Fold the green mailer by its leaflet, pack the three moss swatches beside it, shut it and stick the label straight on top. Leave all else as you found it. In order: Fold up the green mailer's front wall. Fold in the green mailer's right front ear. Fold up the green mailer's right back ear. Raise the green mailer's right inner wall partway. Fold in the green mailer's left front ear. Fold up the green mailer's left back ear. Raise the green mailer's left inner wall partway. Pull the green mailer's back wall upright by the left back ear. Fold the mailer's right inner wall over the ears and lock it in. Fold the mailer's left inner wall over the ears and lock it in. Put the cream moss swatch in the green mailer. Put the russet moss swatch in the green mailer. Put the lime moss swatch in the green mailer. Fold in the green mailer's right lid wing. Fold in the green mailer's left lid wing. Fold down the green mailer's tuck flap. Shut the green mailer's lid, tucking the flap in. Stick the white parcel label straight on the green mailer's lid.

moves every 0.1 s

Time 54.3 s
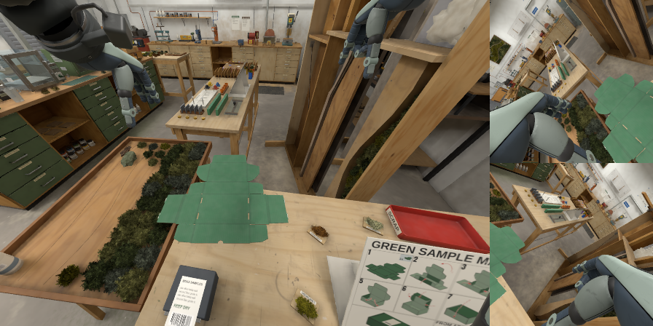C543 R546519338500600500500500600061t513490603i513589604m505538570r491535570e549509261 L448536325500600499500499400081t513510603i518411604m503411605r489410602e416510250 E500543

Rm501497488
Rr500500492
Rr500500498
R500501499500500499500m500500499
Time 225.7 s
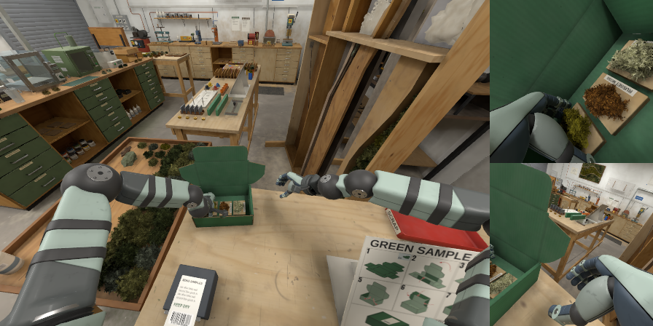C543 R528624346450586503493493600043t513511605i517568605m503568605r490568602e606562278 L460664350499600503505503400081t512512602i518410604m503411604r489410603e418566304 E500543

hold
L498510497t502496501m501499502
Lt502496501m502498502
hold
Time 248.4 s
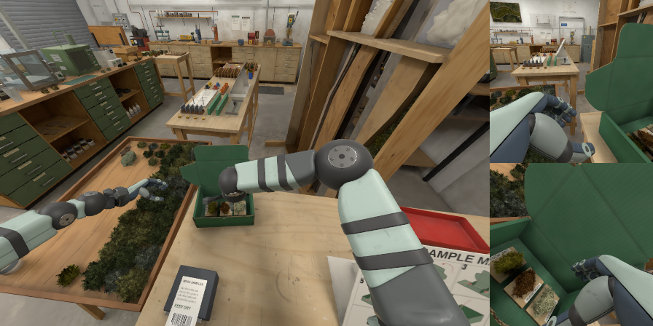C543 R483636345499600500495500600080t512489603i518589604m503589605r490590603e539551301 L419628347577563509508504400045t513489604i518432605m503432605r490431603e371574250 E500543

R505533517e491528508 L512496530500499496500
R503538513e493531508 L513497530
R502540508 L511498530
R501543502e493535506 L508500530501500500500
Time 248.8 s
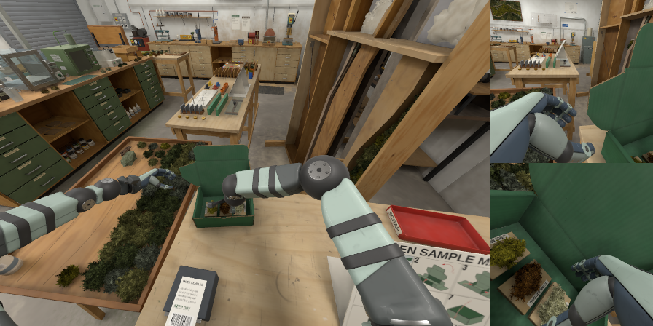C543 R483652350500600500495500600080t512489603i518589604m503589605r490590603e536563304 L423628360579561509509503400045t513489604i518432605m503432605r490431603e376571264 E500543

R501539499e493533505 L506501526
R501529498e494523502 L504501515
R501517498500500500500e495515501
R501513498
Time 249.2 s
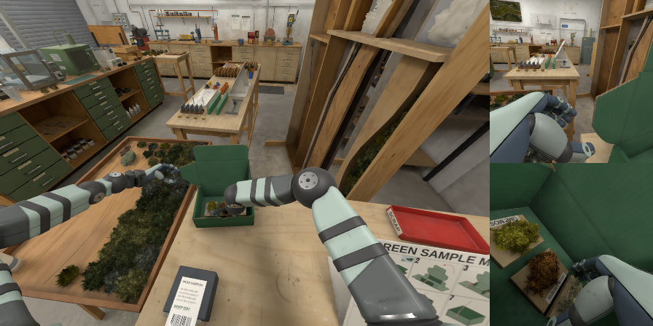C543 R483663350500600501496499600080t512489603i518589604m503589605r490590603e535572305 L425628366579561509509504400045t513489604i518432605m503432605r490431603e380571271 E500543

R501511497
R501511497
Rm501499501
hold
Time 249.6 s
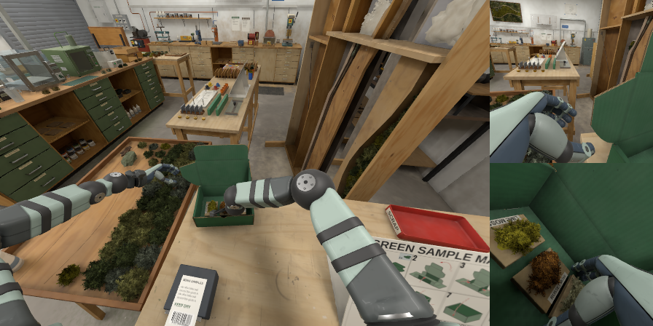C543 R483664351500600502496498600080t512488603i518589604m502590604r490590603e534574306 L424628367579561510509504400045t513489604i518432605m503432605r490431603e380571273 E500543

Rt501501501m502499502 L501500501
Rm502500502
hold
Rt502502501m502500502 L500500501
hold
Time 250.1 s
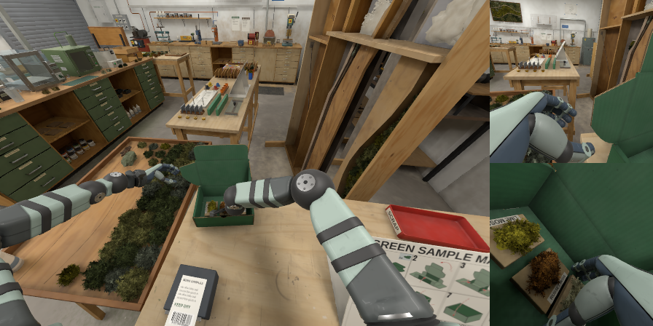C543 R483664351500600503496497600080t512488603i518589604m503589604r490590603e534574306 L424628367579561510509504401045t513489604i518432605m503432605r490431603e380571273 E500543

Rt502503501
Rm502500503
hold
Rm502501502 L501500501
L515498502500499501500
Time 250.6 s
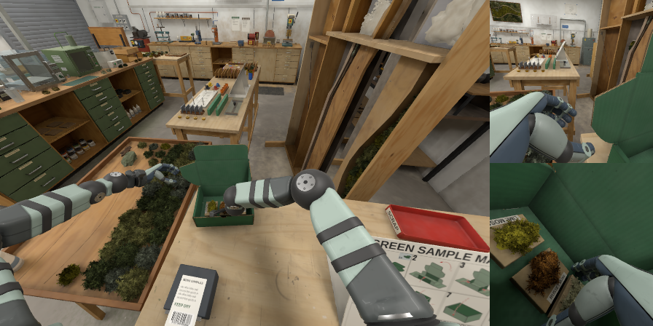C543 R483663351500600504496496600080t513489603i518589604m503590606r490590603e533574307 L424628367579561510509504400045t513489604i518432605m503432605r490431603e380571273 E500543

L535496503501498501500
Rm503501501 L534501490507498503500
L515511470513499507500i500499500m500499500
Rt501503501 L505515463517500510500t500502500i500498500m500498500r500498500
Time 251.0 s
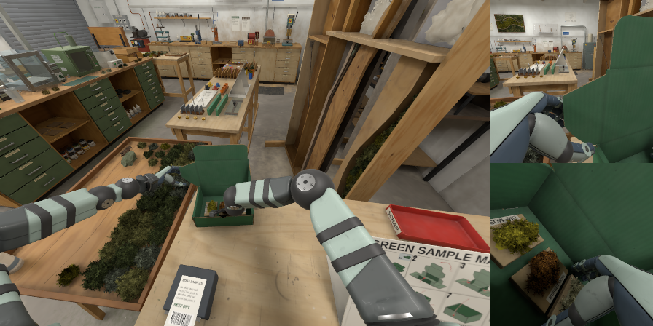C543 R482663351500600504496496600080t513489603i518589604m504589606r490590603e533574306 L434629362575564518511514402045t513489604i518432605m503432605r490431603e377571270 E500543

Rt500504501 L511511470518500512500t500501500i500499500m500499500r500499500
L520509482519501513500t500504500i500497500m500496500r500496500e496513494
Rt501504501 L525507490519502513500t500501500i500501500m500499500r500499500
Rt502505501 L526507494518503512500t500504500i501499500m500496500r500496500
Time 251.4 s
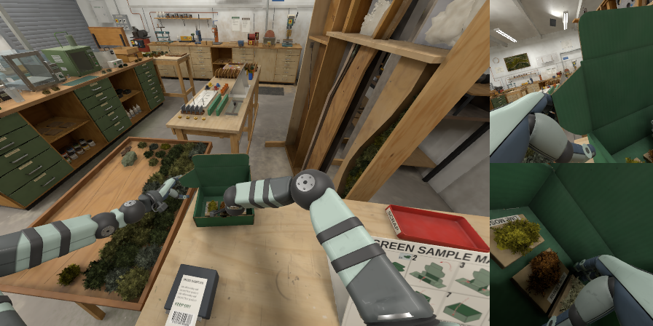C543 R483664351500600503496497600080t512489603i518589604m503590605r490590603e534574307 L440633353563568536506542410052t513492604i517427605m503429605r490429603e376576266 E500543

L526506495517503511500t500501500i501501500m500499500r500499500
Rt502506501 L529505494514502511500t500504500i502499500m500496500r500496500
L534504494512501511500t500501500i502502501m500499500r500499499
Rt502506501 L540502500510501509500t500504500i503499501m500496500r500496499
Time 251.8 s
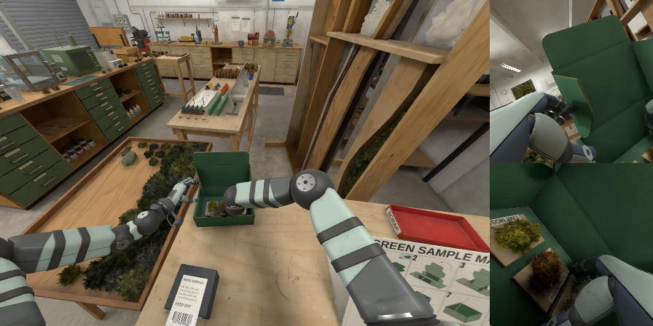C543 R484664351500600503496497600080t512490603i518589604m503591605r490590603e534574307 L450635351553568550497561421057t512495604i516424605m503426605r489426602e380580273 E500543

Rt502504501m503500501 L541501507508500508500t500505500i503496501m500495500r500495500
Rt502503500m503499501 L531500512505500506500t500505500i503494500
L517500515i502495500
Rm502499501 L507499515500500500500
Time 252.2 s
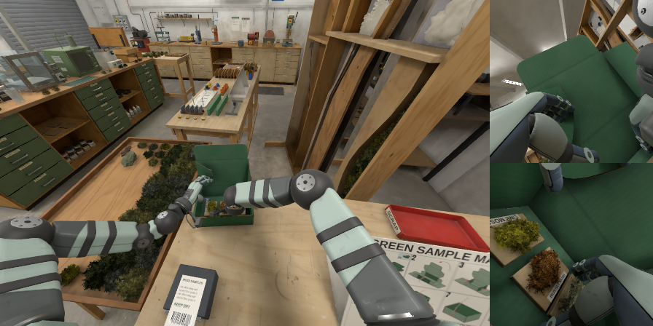C543 R483664351500600503496497600080t514490603i518589604m504591605r490590603e533574307 L461635354547568556492567426065t512499605i519421606m503422605r489421602e386583283 E500543

Rm502499501 L505499515i500497499
Rt501504501 L506499515i499499499
Rt501504501 L506499515t500499500i499499500m500501500r500500499
L501500502499500499500t500498500i499503500m500502500r500500499
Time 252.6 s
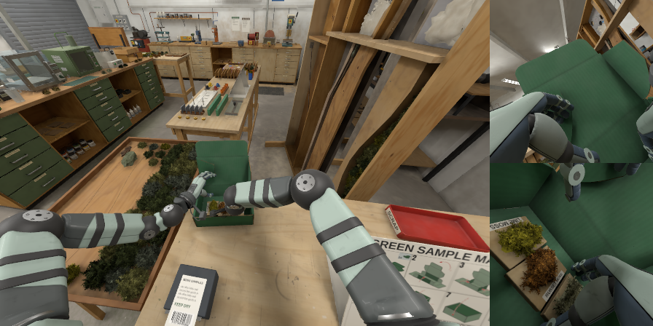C543 R483664351500600502496498600080t513490602i518589604m504590605r490590603e533574307 L464634360548568556493566426067t512500604i519419605m503421605r489424602e390582286 E500543

Rt500504501m502499501 L493501486498501498500i499503500m500501500r500499500
L487502474497501497500t500494501i499505501m500501500e482502480
L486502471497502497500t500490501i499506501m500503500r500502500e480502475
Rm502499502 L488502466494501495500t500490500i500506500
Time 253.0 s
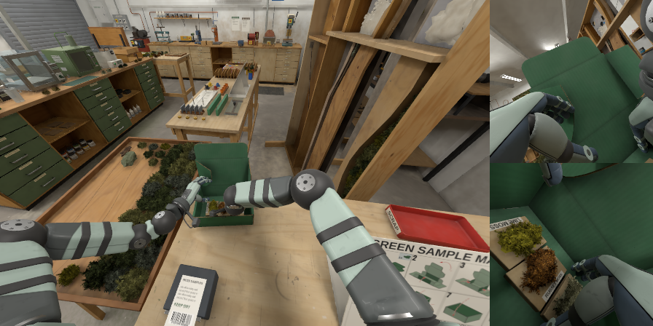C543 R483664351500600502496498600080t513490603i518589604m503590605r490590603e533574306 L459635351551568553494564424058t512494605i517424606m503424605r489423602e384582279 E500543

L491500462491501492500t501491500m500503500r500502500
L495499470493501493500t501493499i500504500m500504500
Rm502498502 Lt500508500i500498500m500499500
Rt500504501 L501501499499500499500m500499500
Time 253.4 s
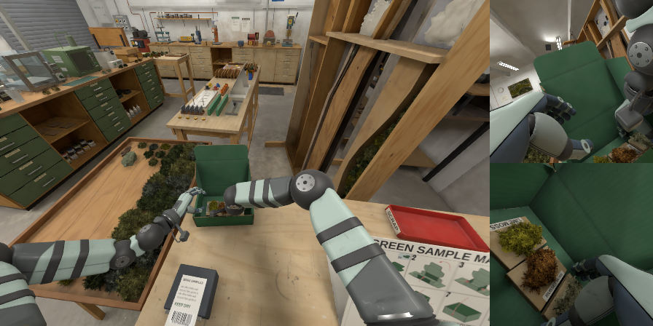C543 R483664352500600503496497600080t513491603i518589604m503590605r490590603e533574307 L457634340557568547498558418046t513487605i518429606m503427605r490425602e378582271 E500543

Lt499509500
hold
hold
R501511498497499500500
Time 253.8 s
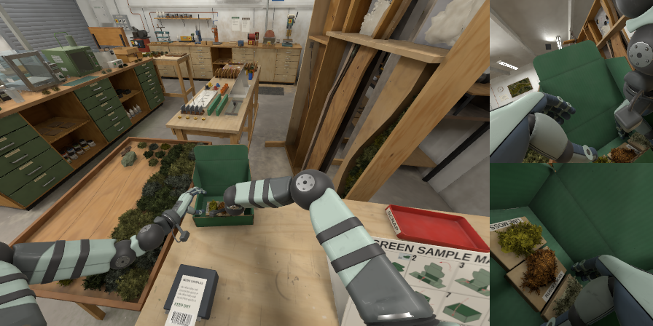C543 R483664352500600503496497600080t513490603i518589604m503590605r490590603e533574307 L457635339557568546499557418057t512495605i518426606m503426605r489425602e378582270 E500543

hold
hold
Rt499504501
hold
hold
hold
hold
Rm503499501
Rt499504500
hold
hold
Rt499505501
hold
hold
hold
hold
hold
Rm503498502
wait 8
Rm504497501
hold
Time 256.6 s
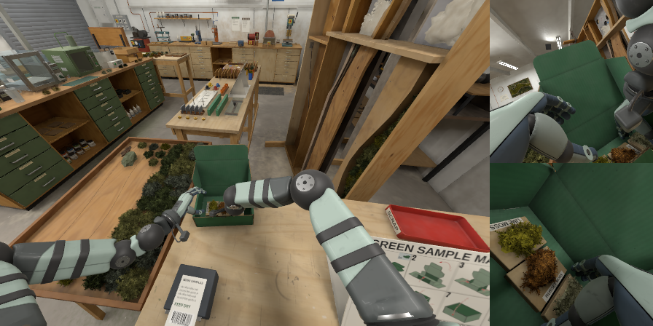C543 R483664352500600503496497600080t513490602i518589604m503590605r490590603e533574307 L457635339557568546499557418057t512495605i518426606m503426605r489425602e378582271 E500543

hold
hold
Rm503497502
hold
hold
Rt498505501
hold
hold
hold
Rm503497502
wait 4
Rm503498503
hold
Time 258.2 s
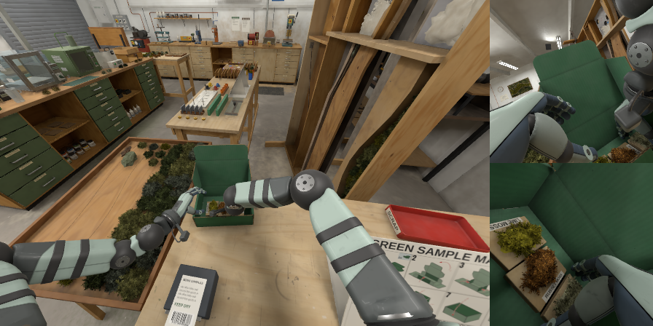C543 R483664352500600503496497600080t513490602i518589604m504590605r490590603e533574307 L457635339557568546499557418057t512495605i518426606m503426605r489425602e378582270 E500543

hold
hold
R501511498m502498501
hold
hold
hold
Rm503498501
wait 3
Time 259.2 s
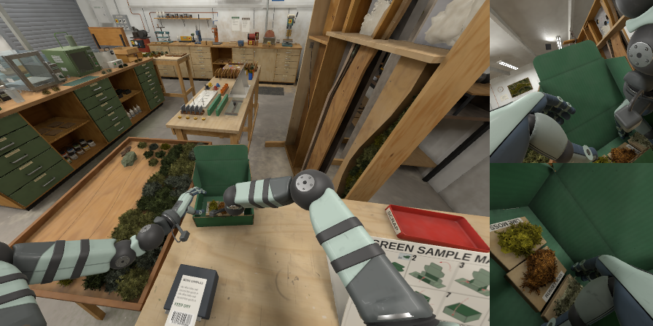C543 R483664352500600503496497600080t513490603i518589604m503590605r490590603e533574307 L457635339557568546499557418057t512495605i518426606m503426605r489425602e378582270 E500543

hold
hold
Rm503498501
hold
hold
hold
hold
hold
hold
hold
hold
hold
Rm503497502
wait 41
Rt499504501
Rm503497502
hold
hold
hold
hold
hold
hold
Rm503498502
R501509497
R501492497
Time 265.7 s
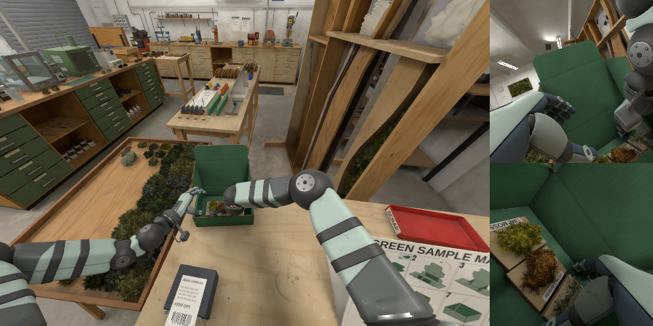C543 R483663351500600503496498600080t513491603i518589604m504590606r490590603e533574306 L457635339557568546499557418057t512495605i518426606m503426605r489425602e378582270 E500543

R501468498
R501448498t500499500m500499500
R501443491t500496500m498501499
R501447485t501496500m497502498e509468494
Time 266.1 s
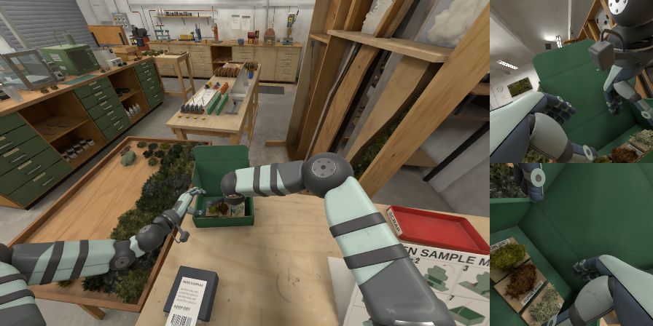C543 R483644348500600501495499600080t512491603i518589604m505588606r490590603e537561303 L457635338557568546499557418057t512495605i518426606m503426605r489425602e378582268 E500543

R501451482t501503501i500499500m498500499r500499500e508472493
R500455484499500500500t501509501i500496501m499496499r500495500
R498456487497500500500t500506501i500493501m500493500r500492500
R497455491496500500500i500493501m500495500r500491499
